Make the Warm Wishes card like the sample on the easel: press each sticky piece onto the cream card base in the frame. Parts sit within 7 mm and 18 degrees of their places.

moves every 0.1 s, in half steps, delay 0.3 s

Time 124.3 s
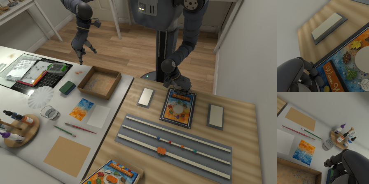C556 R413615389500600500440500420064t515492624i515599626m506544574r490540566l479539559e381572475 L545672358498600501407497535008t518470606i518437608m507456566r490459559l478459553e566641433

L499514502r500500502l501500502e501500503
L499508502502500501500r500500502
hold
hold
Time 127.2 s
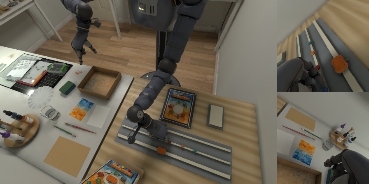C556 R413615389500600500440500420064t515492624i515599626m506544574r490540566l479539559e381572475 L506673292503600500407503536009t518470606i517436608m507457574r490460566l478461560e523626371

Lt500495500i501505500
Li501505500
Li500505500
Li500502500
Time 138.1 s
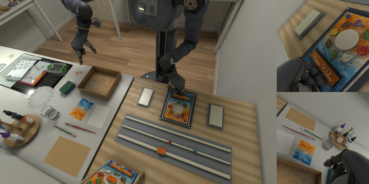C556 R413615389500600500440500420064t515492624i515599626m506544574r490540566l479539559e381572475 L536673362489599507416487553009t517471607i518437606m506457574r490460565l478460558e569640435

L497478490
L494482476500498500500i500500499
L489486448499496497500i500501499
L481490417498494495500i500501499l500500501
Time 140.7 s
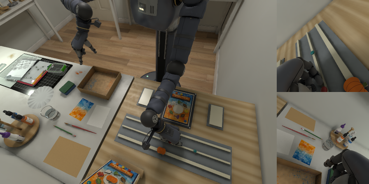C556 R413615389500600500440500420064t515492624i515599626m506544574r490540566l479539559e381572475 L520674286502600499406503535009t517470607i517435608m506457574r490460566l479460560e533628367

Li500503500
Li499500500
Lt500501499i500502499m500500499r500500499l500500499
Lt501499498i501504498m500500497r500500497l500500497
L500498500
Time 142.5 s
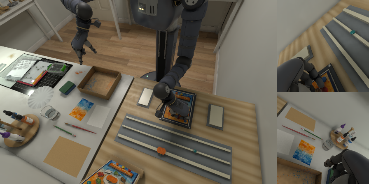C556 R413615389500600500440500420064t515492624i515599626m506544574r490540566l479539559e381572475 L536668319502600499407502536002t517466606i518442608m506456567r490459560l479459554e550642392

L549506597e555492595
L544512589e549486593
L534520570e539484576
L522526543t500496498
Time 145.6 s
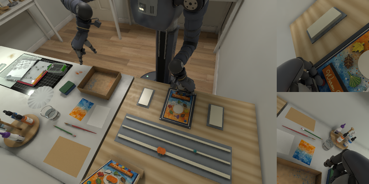C556 R413615389500600500440500420064t515492624i515599626m506544574r490540566l479539559e381572475 L549673356488599505407487535009t518470607i518436608m506457574r490459565l478460559e568641432

L500490414500506496500i500500499
L498494392498508495500
L497498383496510494500e490502397
L498498381496510494500e492496397
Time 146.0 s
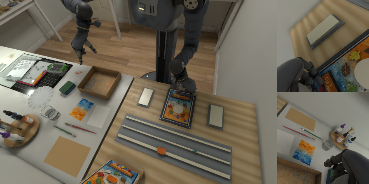C556 R413615389500600500440500420064t515492624i515599626m506544574r490540566l479539559e381572476 L549669350489599505408488536009t518470607i517435608m506457574r490460566l479460559e567642425

L498500381496508494500e488488400
L498500381496508494500
L496500380496510494500
L496500380494510493500
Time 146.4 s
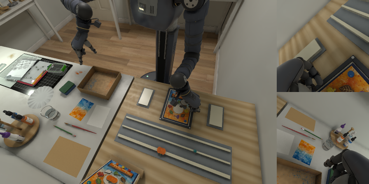C556 R413615389500600500440500420064t515492624i515599626m506544574r490540566l479539559e381572476 L549668325493600504410492543009t518470607i518436608m506457574r490460566l479460559e565643402

L497502383494510493500
L498508392496508494500
L497514404495508496500
L498518435495506496500
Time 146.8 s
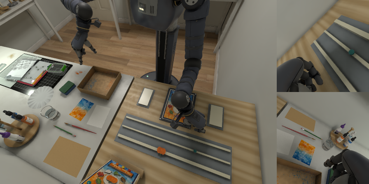C556 R413615389500600500440500420064t515492624i515599626m506544574r490540566l479539559e381572476 L548668298498600502413497549009t518470607i518435608m506457574r490460566l479460559e560638381

L499522465
L499520487
L499514497
L498508499
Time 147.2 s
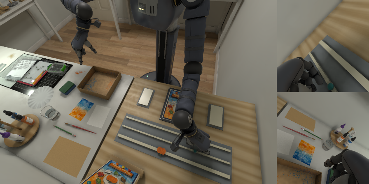C556 R413615389500600500440500420064t515492624i515599626m506544574r490540566l479539559e381572476 L548670279502600500415501553009t518470607i518435608m506457574r490460566l479460559e555630367

hold
hold
Lt499500500
hold
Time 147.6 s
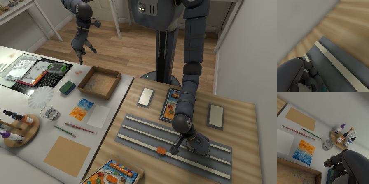C556 R413615389500600500440500420064t515492624i515599626m506544574r490540566l479539559e381572475 L548674276502600499416502554009t518470607i518435608m506457574r490460566l479460559e555630366

L501502503t500495500i501505500
L504502501
hold
Li500505500
Lt500504500i500505500
Lt500504500i500502500
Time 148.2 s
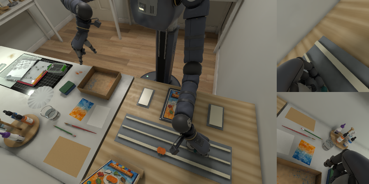C556 R413615389500600500440500420064t515492624i515599626m506544574r490540566l479539559e381572475 L548674276502600499416502554004t518467606i518439608m506457574r490460566l479460559e555630366

Lt500500499i500501499
Lt500496498i500502498m500500497r500500497l500500497
L499496502t500496499
L499490502t500497499i500503499m500500497r500500497
L496482505t500497499m500500497r500500497l500500498
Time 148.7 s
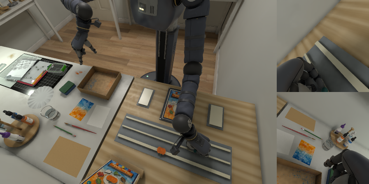C556 R413615389500600500440500420064t515492624i515599626m506544574r490540566l479539559e381572475 L549674276502600499416503554004t518469606i518443608m506457574r490460566l479460559e555630366

L492478514i501504499m500500497r500500497l501499498
L480480535m500500497l501499498e506514522
L462484562t500497499i501505498m500500497r500499497l500499498e503524540
L448490587e497532557
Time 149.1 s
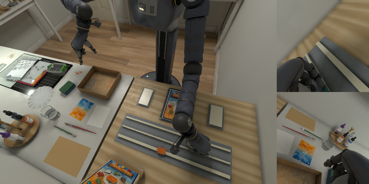C556 R413615389500600500440500420064t515492624i515599626m506544574r490540566l479539559e381572475 L548672276502600499416502554002t518466606i518442608m506457570r490460562l479460556e555630366

L441494599m500499498l500500498
L439498605
L439500605t500496498m500499498r499499499l500500499
L440506601
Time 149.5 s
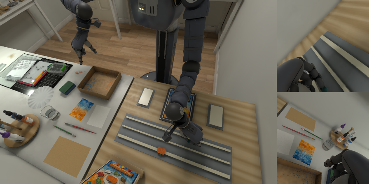C556 R413615389500600500440500420064t515492624i515599626m506544574r490540566l479539559e381572475 L541668289502600499416503554002t518466606i519443608m506457567r490459559l479459554e555635374

L443514594e485518559
L456520573
L473526545
L487524521
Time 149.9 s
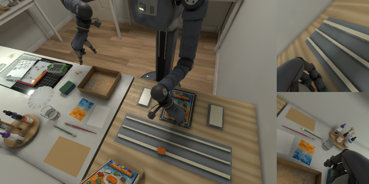C556 R413615389500600500440500420064t515492624i515599626m506544574r490540566l479539559e381572475 L529668309502600499416503554002t518466607i519443608m506456565r490459558l478459552e551641389

L497520507
L500512500
hold
L500502500500502500500
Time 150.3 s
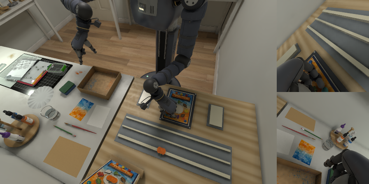C556 R413615389500600500440500420064t515492624i515599626m506544574r490540566l479539559e381572475 L520673323502600499416503554002t518466607i519443608m506455564r490458558l478459552e550643397

hold
hold
Lt500498499i500502499
L501500498t499500500i500501500
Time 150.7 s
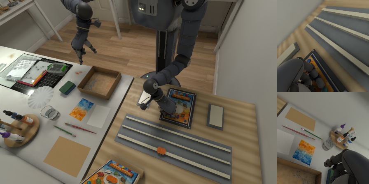C556 R413615389500600500440500420064t515492624i515599626m506544574r490540566l479539559e381572475 L520674323502600499416503554002t517466606i519443608m506455564r490458558l478459552e550643398

Lt500502500i500498500
L500498500t500503500i500497500
L497490501501500503500t501504500i500496500
L494484504505500509500t500501500i499496500m500501504r500501503l500500502
L486488509510500517500m500500506r501503503l500500503
L478496513514500523500m500500506r500501506l500501503
L484508509511500515500m500500506
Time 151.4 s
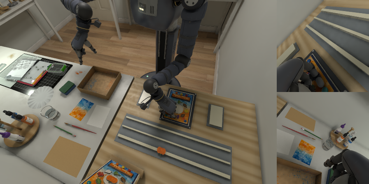C556 R413615389500600500440500420064t515492624i515599626m506544574r490540566l479539559e381572475 L520674323502600499416502554006t517469606i518440608m506455564r490458558l478459552e550643398

L494516504504500506500m500501504l501502503
L499514502m500500502r500500502
L499510502i500499501m500500501r500500502l501501503
L499498502
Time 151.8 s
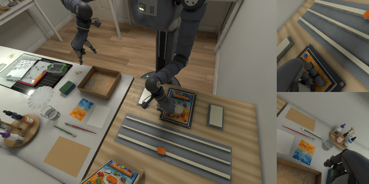C556 R413615389500600500440500420064t515492624i515599626m506544574r490540566l479539559e381572475 L516672325489599507417487554007t517469606i518437608m507456570r490460562l478460555e547643398

L499484502i499498502
L499484502
hold
Li500501500
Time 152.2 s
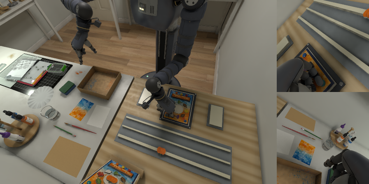C556 R413615389500600500440500420064t515492624i515599626m506544574r490540566l479539559e381572475 L516673325488599507417486554007t517469606i518437607m507457573r490460566l479461559e547643399

hold
L501500498t500504500i500497499
L499494491501498498500t499511501i498488500m500500501
L496486477499496497500t497514501i498486500
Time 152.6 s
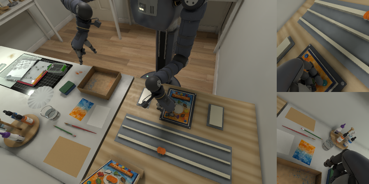C556 R413615389500600500440500420064t515492624i515599626m506544574r490540566l479539559e381572475 L516671326488599508417486554008t517469606i518436608m507457574r490460566l479461559e546643398

L491486447497494497500t498510501
L487490419496490494500t499505500e472476431
L484494401495488491500
L482498394495488491500
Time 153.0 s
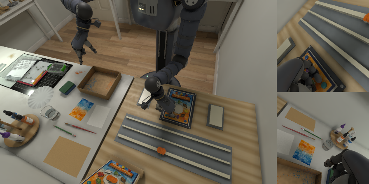C556 R413615389500600500440500420064t515492624i515599626m506544574r490540566l479539559e381572475 L516670324489599508416486553018t517476607i517430608m507457574r490460566l479461559e545642396

L483500392493488491500t501501500
L482500394493486491500
L483504403495488491500
L484510412497490492500
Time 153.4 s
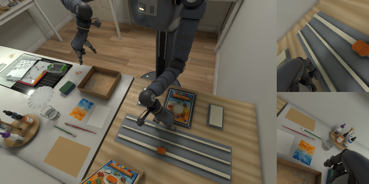C556 R413615389500600500440500420064t515492624i515599626m506544574r490540566l479539559e381572475 L513668303494600504411493546029t515483607i516422608m507457575r490460566l479461559e537635379

L490516438496492494500
L494518465
L499518487
L500514496498500499500
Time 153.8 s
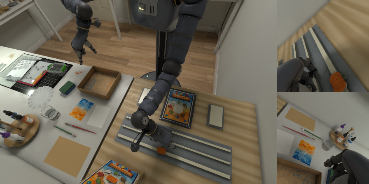C556 R413615389500600500440500420064t515492624i515599626m506544574r490540566l479539559e381572476 L509669281501600501407501537029t516484607i516422608m507457575r490460566l479461559e526620361

hold
hold
L499502502
hold
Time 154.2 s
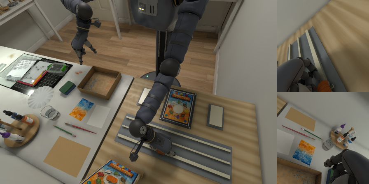C556 R413615389500600500440500420064t515492624i515599626m506544574r490540566l479539559e381572475 L509673276503600500407503536029t516484607i516422608m507457575r490460566l479461559e523613356

Lt500496499i500502499
Lt500494499i501509499
Li501505500
L502500501i501505500
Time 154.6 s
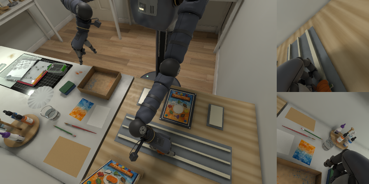C556 R413615389500600500440500420064t515492624i515599626m506544574r490540566l479539559e381572475 L509673276503600499407503536029t516484607i516422608m507457575r490460566l479461559e523614356

Lt500501500i500501500
Lt500498500i500503499m500500497r500500498l500499499
Li500503499r500500497l501500497
Lt500496499i500504499m500500497
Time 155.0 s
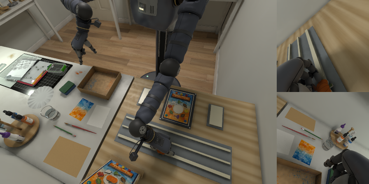C556 R413615389500600500440500420064t515492624i515599626m506544574r490540566l479539559e381572475 L509673276503600499407503536023t516480606i517427608m507457575r490460566l479461559e523614356

Lt500496499m500500497r500500497l501500497
L500494500m500500497r500500497
L501488503m500500497l500500498
L505482509i501505499m500500497r500500497l500499498
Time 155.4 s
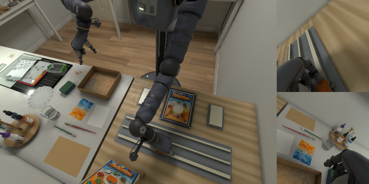C556 R413615389500600500440500420064t515492624i515599626m506544574r490540566l479539559e381572476 L509673277503600499407503536022t516480607i517428607m507456572r490460563l479461557e523614356

L510480519m500500497
L522482543
L537488569m500499498r500499499l500499499
L547492588
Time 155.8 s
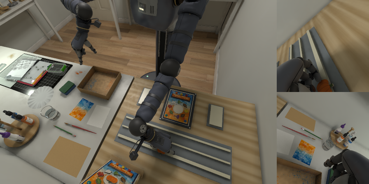C556 R413615389500600500440500420064t515492624i515599626m506544574r490540566l479539559e381572475 L509671277503600499407503536022t516479607i517428608m507456568r490460560l479461554e524616357

L551496598e564568577
L552500601m500500499r500499499
L554500601
L552500601
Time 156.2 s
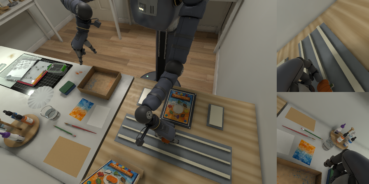C556 R413615389500600500440500420064t515492624i515599626m506544574r490540566l479539559e381572475 L516668291502600499407503536022t516479607i517428608m507456565r490459559l479459553e533629370

L552502601
L550508595
L544514584
L531518558
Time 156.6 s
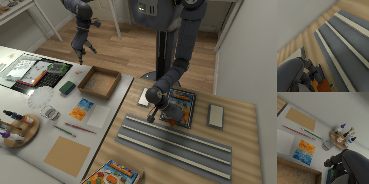C556 R413615389500600500440500420064t515492624i515599626m506544574r490540566l479539559e381572475 L526668310502600499407503536022t516479607i517428608m507456564r490458558l479459552e546640388

L517522533
L507520514
L501516503
L500510500
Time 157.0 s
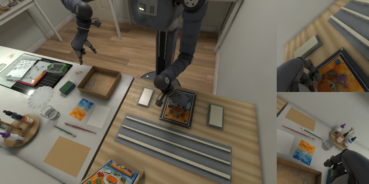C556 R413615389500600500440500420064t515492624i515599626m506544574r490540566l479539559e381572475 L537670331502600499407503536022t516479607i517428608m507456564r490458558l479459552e556644405

hold
hold
L500502500t500497499i500504498r500499499
L500500500t500499500i500502500
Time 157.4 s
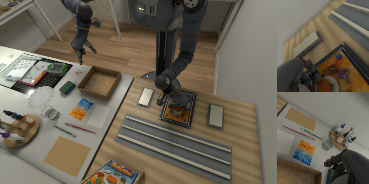C556 R413615389500600500440500420064t515492624i515599626m506544574r490540566l479539559e381572475 L538673333503600499407503536022t516479607i517428608m507456564r490458558l479459552e557644408

Lt500501500i500499500r500501500
L500498500t500502500i500498500r500501501
L493492501501500503500t499504500i500496500
L486488503503500510500t499504501i499494500m500501502r500500502l500500502
L469490507507498520500i499496500m500501506l501502503
L454494512511500526500t500501500m500500506r500500502
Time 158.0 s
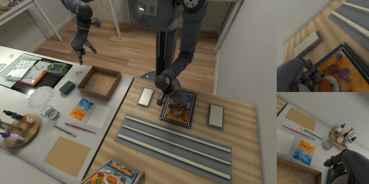C556 R413615389500600500440500420064t515492624i515599626m506544574r490540566l479539559e381572475 L538673333503600499407503536023t516480607i517427608m507456564r490459558l479459552e557644407

L468504509508500518500m500500506r500500502l501502503
L490514503m500500504l500500502
L500514500m500500503r500500502l500500502
Lr500500502l500500502
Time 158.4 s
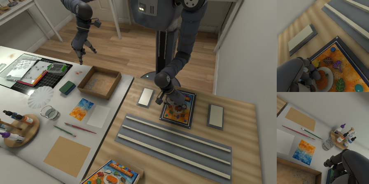C556 R413615389500600500440500420064t515492624i515599626m506544574r490540566l479539559e381572475 L531671334490599504407489535029t516484607i516422608m507457569r490459560l479461555e552644408

Lm500500501
Li499498502r499500502l500500502
L497506501r499500502
L499494502r500500502
L500482500502502501500i499498503
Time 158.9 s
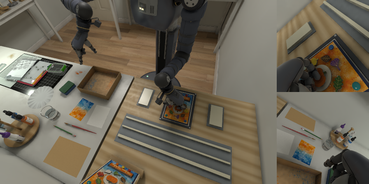C556 R413615389500600500440500420064t515492624i515599626m506544574r490540566l479539559e381572475 L530672335487599504407487535029t516484607i516423606m507456574r490459563l479461558e551644408

L509474495500506500500i500499501r500501501e493498497
L517472490498512499500i500501500e501498498
L537476478499526497500i500501499e533500492
L559480466498542495500
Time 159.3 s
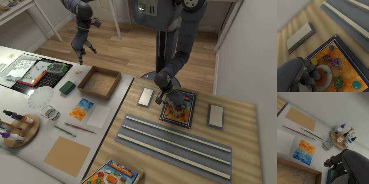C556 R413615389500600500440500420064t515492624i515599626m506544574r490540566l479539559e381572475 L529671335487599505407486535030t516484607i516421608m507457574r490459565l479461559e551644408

L574478456498552495500
L579474454495558496500
L580468452493558495500
L579466454493558495500e606470489
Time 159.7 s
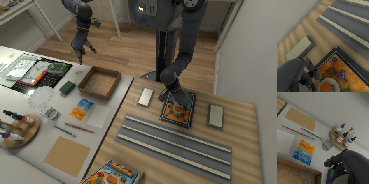C556 R413615389500600500440500420064t515492624i515599626m506544574r490540566l479539559e381572476 L537665330491599506416489553029t516484607i516422608m507457574r490460566l479461559e558644406

L579464454494558498500e607462491
L579464454494558498500
L574466456492554499500
L562472463494546500500
